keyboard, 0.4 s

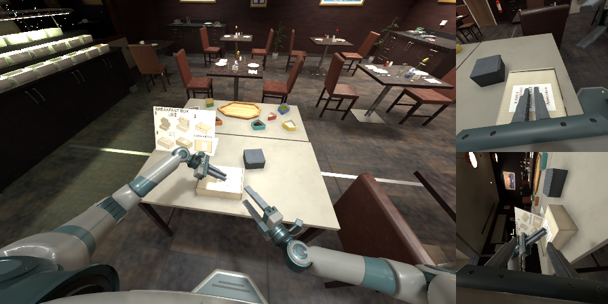R 81 596 313, -51 15 85, -3 98 -19, 80. L -22 683 472, 77 64 -3, -4 1 -100, 12. Base. Camera 1579, 0 72 69, 100 0 0

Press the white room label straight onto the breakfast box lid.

L> a4 f3 s30
